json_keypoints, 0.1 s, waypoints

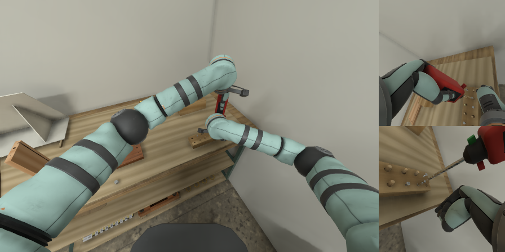R 504 -176 82, -8 -18 -98, 83 -55 3, 0, tips 18 37 67, 15 41 105, 5 37 62. L 565 -141 246, -1 -2 -100, -94 34 0, 35, tips 15 -16 104, 14 -63 105, 4 -63 105. Base. Head 0 42. Camera 116 -2 585, 69 0 -72, 0 -100 0
{"right": {"points": [514.0, -154.0, 199.7, 495.8, -170.2, 81.8, 512.4, -181.3, 82.4], "thumb": [17.5, 36.8, 67.5], "index": [14.9, 40.6, 104.8], "middle": [5.5, 36.7, 62.2]}, "left": {"points": [565.6, -138.4, 366.2, 538.9, -132.0, 246.2, 590.6, -150.7, 246.3], "thumb": [15.3, -15.5, 104.1], "index": [13.6, -63.0, 104.9], "middle": [4.1, -63.1, 104.7]}, "base": [0.0, 0.0, 0.000], "head": [-0.001, 0.732]}

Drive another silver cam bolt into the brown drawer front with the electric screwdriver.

{"right": {"points": [513.7, -153.9, 199.9, 495.5, -170.3, 82.1, 512.1, -181.3, 82.7], "thumb": [17.3, 37.6, 67.2], "index": [14.9, 40.5, 105.0]}, "left": {"points": [568.0, -139.1, 362.1, 548.9, -135.2, 242.1, 585.9, -148.7, 242.2], "thumb": [18.1, -60.5, 81.1], "index": [17.3, -33.0, 94.0], "middle": [4.5, -48.8, 99.1]}, "head": [0.002, 0.732]}
